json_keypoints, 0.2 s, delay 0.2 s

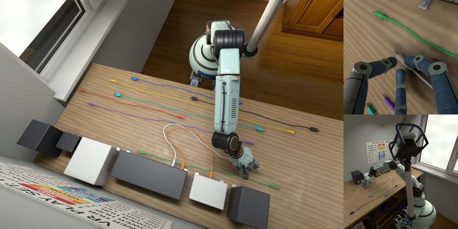R 586 302 809, 5 63 -78, -8 -77 -63, 16, tips 0 -16 147, 14 8 146, -14 8 147. Base. Camera 795 49 1649, -38 -18 -91, -31 95 -6
{"arm": {"points": [579.9, 226.8, 902.2, 587.9, 316.0, 820.4, 584.9, 288.4, 797.8], "thumb": [0.0, -15.8, 146.6], "index": [14.3, 7.8, 146.3], "middle": [-13.6, 7.8, 146.7]}, "base": [0.0, 0.0, 0.000]}

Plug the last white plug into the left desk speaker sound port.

{"arm": {"points": [580.0, 231.6, 888.1, 588.4, 320.9, 806.5, 585.4, 293.1, 783.7], "thumb": [0.0, -15.6, 146.6], "index": [13.9, 7.5, 146.3], "middle": [-13.6, 7.6, 146.8]}, "base": [0.1, -0.2, 0.000]}
